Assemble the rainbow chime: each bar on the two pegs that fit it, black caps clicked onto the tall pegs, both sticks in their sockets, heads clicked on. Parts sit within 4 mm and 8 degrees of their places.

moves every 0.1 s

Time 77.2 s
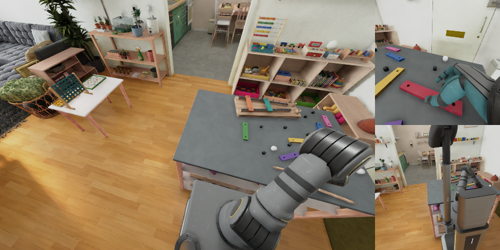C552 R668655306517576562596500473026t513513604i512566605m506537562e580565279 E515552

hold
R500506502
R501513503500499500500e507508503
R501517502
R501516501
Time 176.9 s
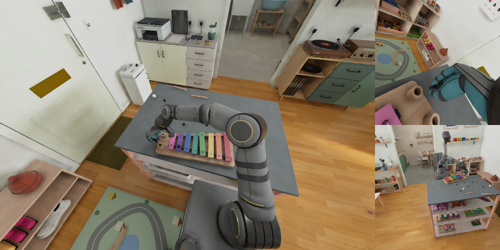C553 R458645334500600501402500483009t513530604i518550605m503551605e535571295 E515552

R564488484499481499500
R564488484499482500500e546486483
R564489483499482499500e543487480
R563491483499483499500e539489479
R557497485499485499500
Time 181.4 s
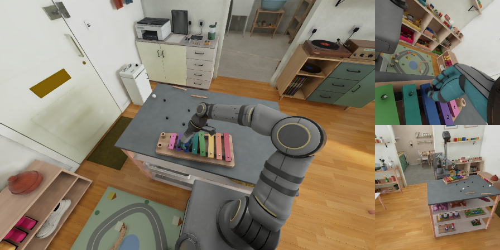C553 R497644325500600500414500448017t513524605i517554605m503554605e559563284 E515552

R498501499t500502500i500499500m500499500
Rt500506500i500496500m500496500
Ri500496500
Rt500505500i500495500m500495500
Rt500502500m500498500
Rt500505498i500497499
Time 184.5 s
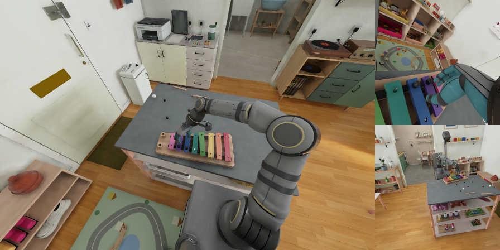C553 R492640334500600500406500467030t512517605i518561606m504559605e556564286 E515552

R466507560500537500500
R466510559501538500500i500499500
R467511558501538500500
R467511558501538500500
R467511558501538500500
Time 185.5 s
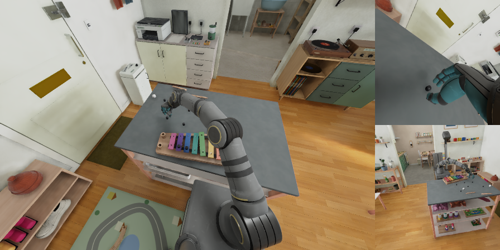C553 R466648384500600498426501567027t513519604i518559606m504559605e522585301 E515552

R487521520502513500500
R493515509501507500500
R497510503
hold
hold
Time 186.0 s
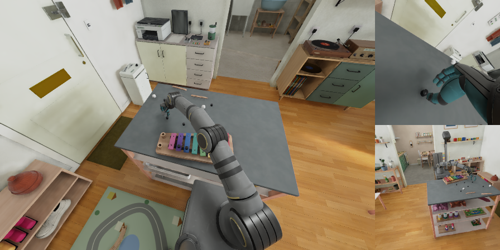C553 R463654390500600500434500575027t513519604i518559606m504559605e516594303 E515552

R499501498
hold
hold
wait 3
R499501498
hold
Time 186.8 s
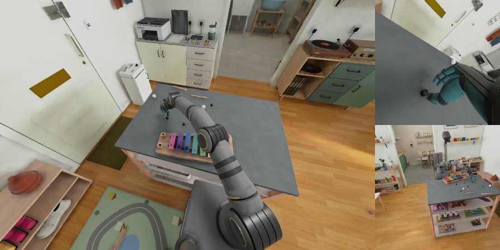C553 R463654390500600500434500575027t513519604i518559606m504559605e516594303 E515552

hold
R499509498
R498516498
R498521498500500499500
R498520498
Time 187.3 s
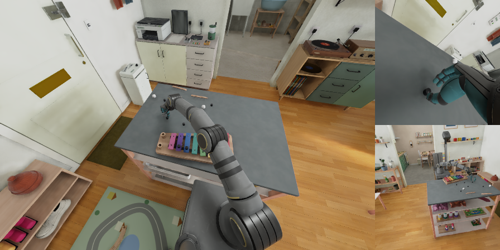C553 R463657390500600500434500575027t513519604i518559606m504559605e516595303 E515552

R499518498
R499515498
hold
hold
R499502499
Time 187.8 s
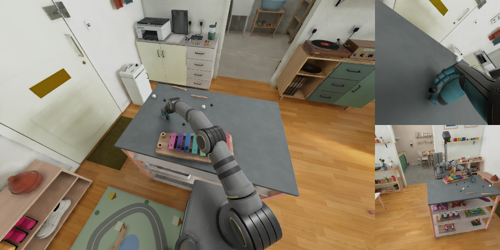C553 R463663390500600500434500575027t513519604i518559606m504559605e516598303 E515552

hold
hold
Rt500503500i500496500m500498500
Rt500505500i500494500m500495500
Rt500505500i500494500
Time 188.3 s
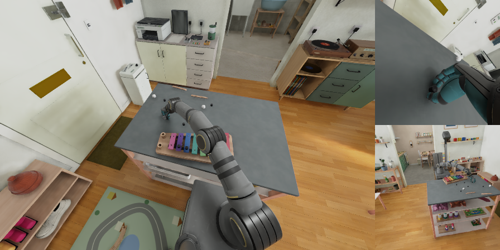C553 R463663390500600500434500575022t513522605i518556606m504557605e516598303 E515552

Rt500504500i500493500m500495500
Rt500504500i500493500m500495500
Rt500504500i500493499m500495500
Rt500505500i500493499m499495500
Rt500500499i500498500m499495500
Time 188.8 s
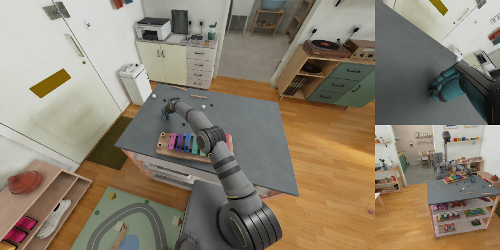C553 R463663390500600500434500575010t512526605i518547606m504550605e516598303 E515552

Rt500503499i500498499m500500499
Rt501508498i499495498m500500499
Rt501513497i499493497m501499499
Rt501511497m500497499
R499499498
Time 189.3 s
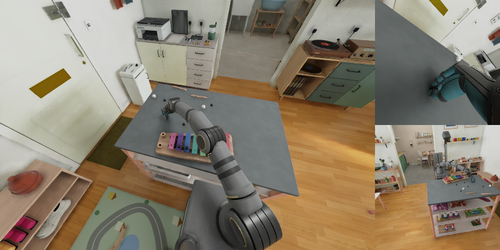C553 R463663390500600500434500575008t512528604i517547605m504550605e516598303 E515552

R500491497500502500500m500496498
R502482494500506500500t501510497i500493497
R508475483500514500500
R517473469500522499500t501511497
R526476457500529499500
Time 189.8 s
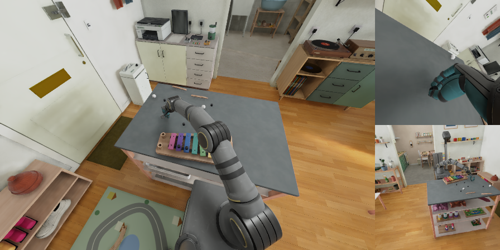C553 R465655385500600500445500583008t512528604i518546605m503549605e516584298 E515552

R531481451500534499500i499493498
R533487449500537500500
R532489450500538500500
R532490451500538500500
R531490452500538499500
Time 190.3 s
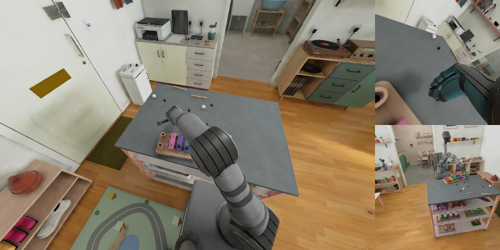C553 R479648365499600500494500600008t512528604i518546606m503549605e507564274 E515552

R530491452500538499500
R529491452500537499500
R530491451499537498500
R531490451499537498500
R532490449499538498500
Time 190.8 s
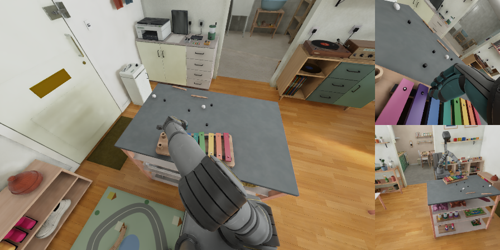C553 R493644345499600500547500588008t512528604i518546606m503549605e505558255 E515552

R532491448500537499500
R531495450500534499500e516489479
R527499455500529499500
R520506466499521498500
R511511478499514498500
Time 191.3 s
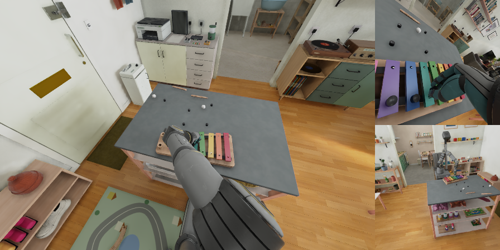C553 R506642325499600501582500557008t512528604i518546606m503549605e510554244 E515552

R504510490
R501506496500503499500
hold
hold
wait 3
R498501500
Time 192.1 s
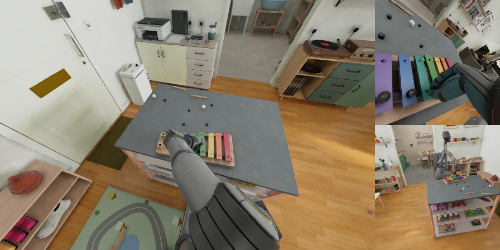C553 R508644322500600500585500552008t512528604i518546606m503549605e508555244 E515552

R497501500
hold
hold
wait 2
R499501501
R498502502500501500500
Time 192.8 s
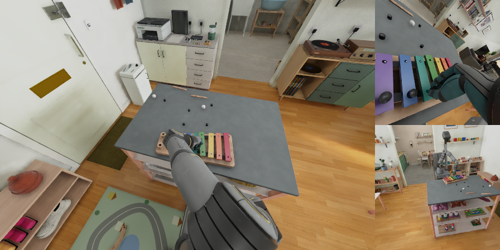C553 R507644323500600500585500552008t512528604i518546606m503549605e508555244 E515552

R498503502
R498503501
R499505500i499492497e504498509
R499506499
R498508499
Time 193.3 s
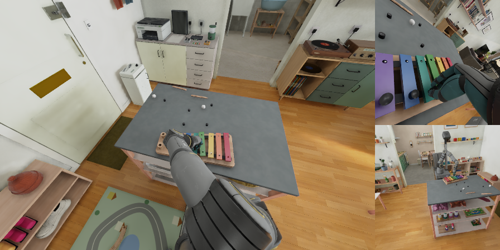C553 R507646323500600500586500551008t512528604i518546606m503549605e507556245 E515552

R498508499
R498508500
R499506499
hold
hold
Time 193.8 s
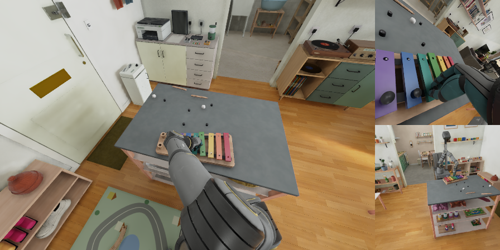C553 R507648323500600500586500551008t512528604i518546606m503549605e506557246 E515552

hold
Rt501507498i500495498m500498499
Rt500502500i500499500m500499500
R498500500t500499500i500501500m500501500
Rt500499500i500501500m500501500
Rt500498500i500502500m500502500
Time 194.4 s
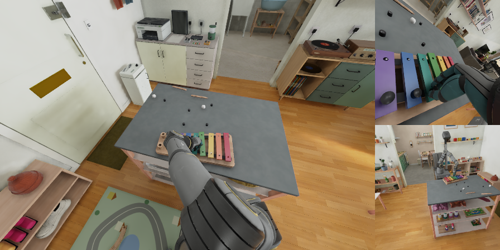C553 R507648323500600500586500551011t512526605i518548606m503551605e506557246 E515552

Rt500498500i500503500m500503500
Rt500497500i500504500m500504500
Rt501499500i500506500m500502500
hold
hold
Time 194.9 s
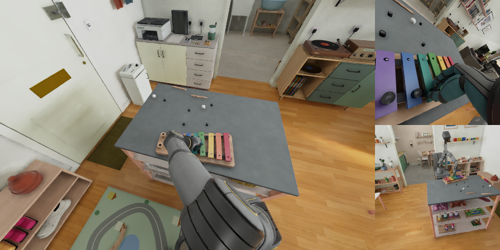C553 R507648323500600500586500551018t512524605i518554606m503554605e506557246 E515552

hold
R499500499
R499498499
R499495498
R499492497
R499491497
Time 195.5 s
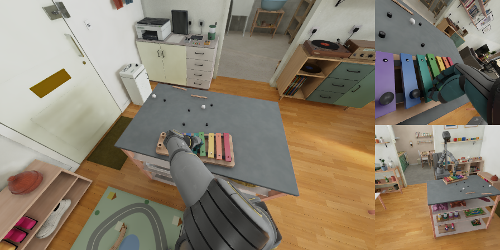C553 R507647323500600500586500551019t512524605i518555606m503554605e507556245 E515552

R498492497
hold
R498498499
hold
hold
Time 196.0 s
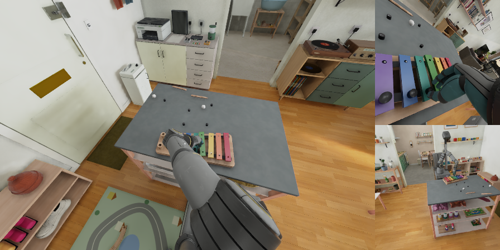C553 R507644323500600500586500551019t512524605i518555606m503554605e509555245 E515552

hold
Rt500506500i500494500m500496500
Rt500507500i500493500m500495500
Rt500507499i500493499m500495500
Rt500502499i500497499m500499500
Rt501506498i500495498m500498499
Rt500501500i500499500m500497500
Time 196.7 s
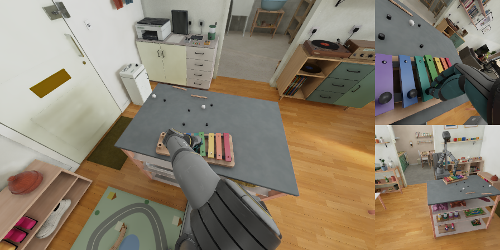C553 R507644323500600500586500551002t513533604i518546605m503549605e509555245 E515552

Rt501504499i499497499m500498499
Rt501508497i499494498m501497499
R499502499t500498501i500501501m500500501
R499505499t500499500i500501500m500500501
R499507499499500500500t500501500i500499500m500499500
R498509499t500499501i500501501m500499500
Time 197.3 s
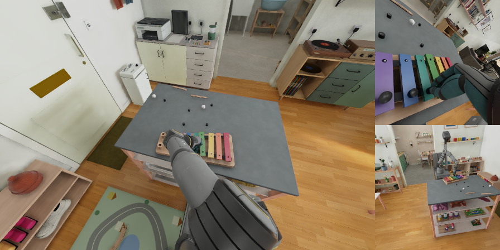C553 R507646323500600500586500551000t513534603i517545605m503546605e508555245 E515552

R498510499i500502501
R498512499t500498501
R498513499m500499500
Rt499498501
Re502500507
